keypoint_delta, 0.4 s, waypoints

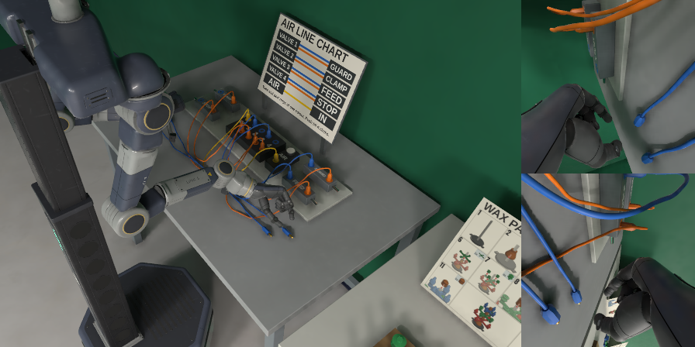R 88 1071 902, 50 57 -65, 80 0 61, 16, tips 15 25 124, 15 69 125, 6 43 74, -10 40 66, -22 39 59. L -337 1071 1444, -50 57 65, -79 0 -62, 16, tips 15 -25 124, 15 -69 125, 6 -43 74, -10 -40 66, -21 -39 59. Base. Camera 1980, 1 70 72, 100 -1 0

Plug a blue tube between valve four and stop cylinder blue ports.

R501550498506501504498502500t500500500i500500500m500500499r500500500l501500499 L489549490525501523532501513t500500500i500500500m500500500r500500500l500500500 B500500500
